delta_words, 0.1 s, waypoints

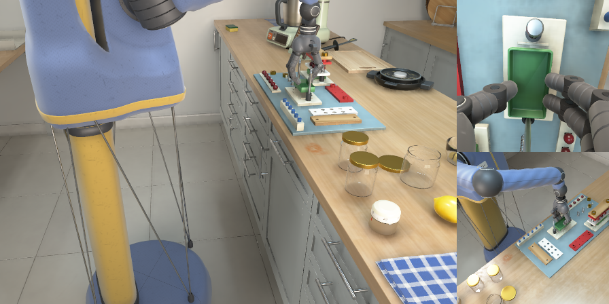R 303 503 1522, 0 100 0, -99 0 -15, 34, tips 0 -31 177, 15 25 178, -15 25 178. Base. Camera 1518, 0 48 87, 100 0 0

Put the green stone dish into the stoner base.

R left 1 down 12 near 1 tipaway 0 close 15t500513496i500491497m500490497 B500500500
